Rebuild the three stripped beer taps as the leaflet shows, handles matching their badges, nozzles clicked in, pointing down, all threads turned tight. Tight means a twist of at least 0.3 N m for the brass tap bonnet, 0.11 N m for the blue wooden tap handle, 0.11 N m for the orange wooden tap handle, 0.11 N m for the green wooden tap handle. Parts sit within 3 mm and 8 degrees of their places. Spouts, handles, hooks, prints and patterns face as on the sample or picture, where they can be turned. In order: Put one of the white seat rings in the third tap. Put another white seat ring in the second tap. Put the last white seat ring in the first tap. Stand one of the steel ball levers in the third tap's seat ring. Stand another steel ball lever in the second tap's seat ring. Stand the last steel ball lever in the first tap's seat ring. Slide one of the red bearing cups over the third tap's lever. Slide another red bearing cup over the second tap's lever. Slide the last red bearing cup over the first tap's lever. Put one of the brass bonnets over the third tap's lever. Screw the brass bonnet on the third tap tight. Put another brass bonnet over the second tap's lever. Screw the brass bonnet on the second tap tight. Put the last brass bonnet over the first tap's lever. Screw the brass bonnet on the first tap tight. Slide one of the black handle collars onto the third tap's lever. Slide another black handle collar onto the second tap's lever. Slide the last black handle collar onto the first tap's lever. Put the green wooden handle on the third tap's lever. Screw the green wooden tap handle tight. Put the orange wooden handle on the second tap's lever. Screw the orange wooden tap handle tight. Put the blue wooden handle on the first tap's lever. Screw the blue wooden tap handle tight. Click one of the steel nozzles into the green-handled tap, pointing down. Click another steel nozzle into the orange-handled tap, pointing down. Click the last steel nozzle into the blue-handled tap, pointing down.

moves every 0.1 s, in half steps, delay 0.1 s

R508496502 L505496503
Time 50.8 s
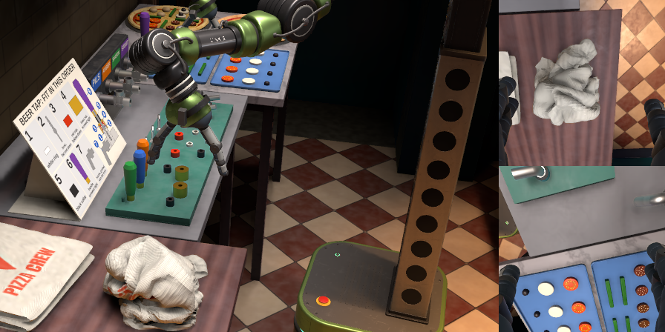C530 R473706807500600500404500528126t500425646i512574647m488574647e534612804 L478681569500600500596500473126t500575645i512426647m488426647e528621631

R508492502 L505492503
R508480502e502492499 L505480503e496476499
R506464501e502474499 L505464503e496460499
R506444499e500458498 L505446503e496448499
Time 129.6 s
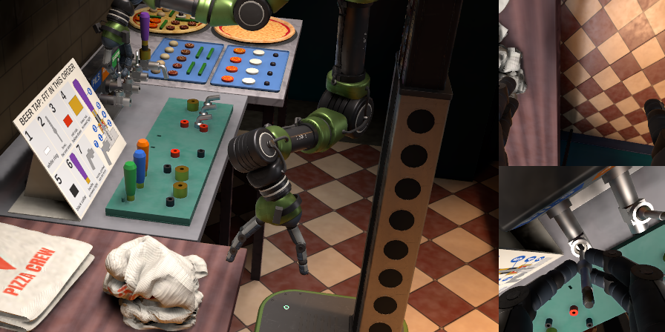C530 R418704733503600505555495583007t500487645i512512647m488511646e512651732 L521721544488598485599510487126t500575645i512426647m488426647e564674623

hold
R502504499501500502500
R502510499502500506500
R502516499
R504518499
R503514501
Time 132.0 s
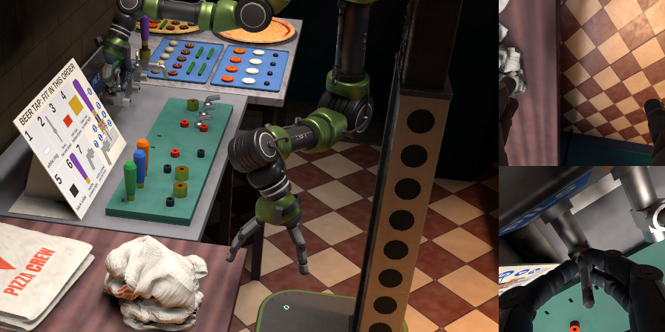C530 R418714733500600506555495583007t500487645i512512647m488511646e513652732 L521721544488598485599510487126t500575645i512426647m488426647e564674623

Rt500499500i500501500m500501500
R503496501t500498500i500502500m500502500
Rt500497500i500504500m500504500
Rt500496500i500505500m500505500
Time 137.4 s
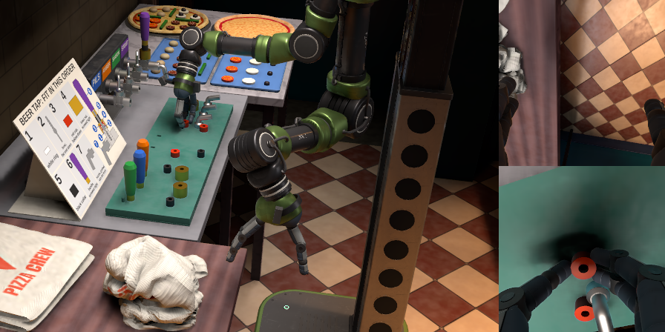C530 R465742739500600500531500595017t500483645i512517647m488517646e551672730 L521721545488598485599510487126t500575645i512426647m488426647e564674623

R501470502i500495498m500496499
R496442506t500504499
R488416514500502500500
R474398530500504500500
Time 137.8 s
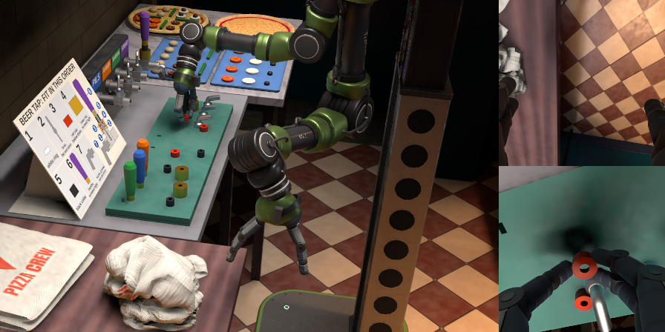C530 R464734740500600500531500595017t500483645i512517646m488517646e552672730 L521721545488598485599510487126t500575645i512426647m488426647e564674623

R459392543500506500500
R445396558500506500500
R436404567500506500500
R430416576500506500500
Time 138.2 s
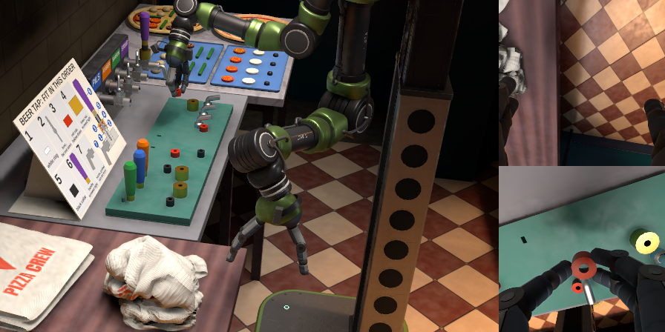C530 R456716748500600500534500594017t500483645i512517646m488517646e542668735 L521721545488598485599510487126t500575645i512426647m488426647e564674623

R425424579500508500500
R420434583502508499500
R417440586502508499500
R417450588502508499500
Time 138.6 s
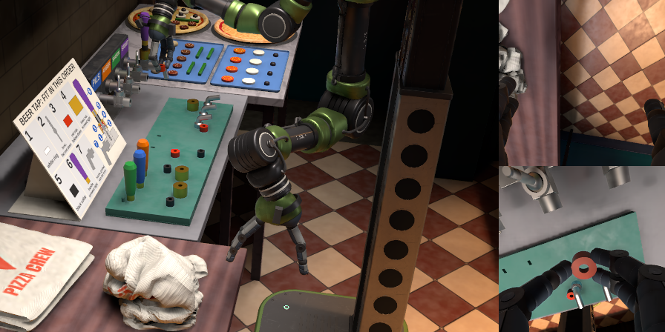C530 R442705762501600500539499592017t500483645i512517646m488517646e526660744 L521721545488598485599510487126t500575645i512426647m488426647e564674623

R419456587500508500500
R428468576500508500500
R439478564
R458490545503504501500
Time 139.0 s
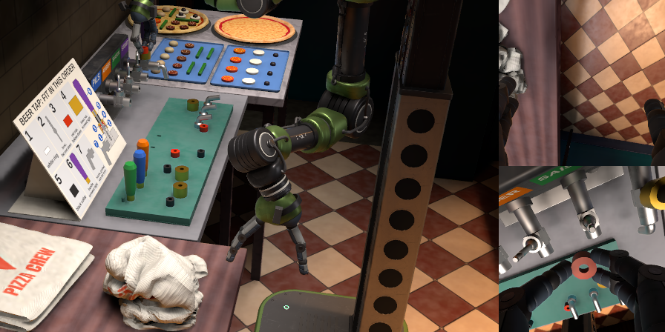C530 R428699776502600500543499590017t500483645i512517646m488517646e512646753 L521721545488598485599510487126t500575645i512426647m488426647e564674623

R474496530503504501500
R490500514
hold
hold
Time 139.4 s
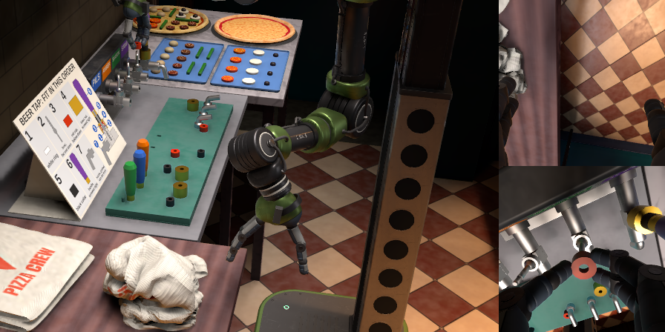C530 R425699780501600501544499590017t500483645i512517646m488517646e509641756 L521721545488598485599510487126t500575645i512426647m488426647e564674623

hold
R503510497
R503520497
R503532497
R502538499
